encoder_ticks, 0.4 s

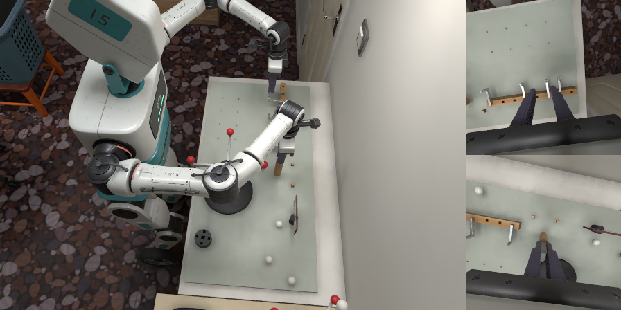R joints 97 8 -97 66 -81 87 -125, 538 -25 147, 0 0 -100, 3 -100 0, 11. L joints 102 51 -102 91 -82 88 39, 501 293 158, 0 1 -100, 2 100 1, 36. Torso joints 380. Base. Camera 414 -648 1235, -4 50 -87, 100 6 0
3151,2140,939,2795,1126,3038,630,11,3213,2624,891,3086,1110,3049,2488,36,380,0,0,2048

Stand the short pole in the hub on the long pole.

3256,2149,975,2805,1199,3127,639,0,3212,2624,891,3087,1109,3048,2488,36,380,0,0,2048
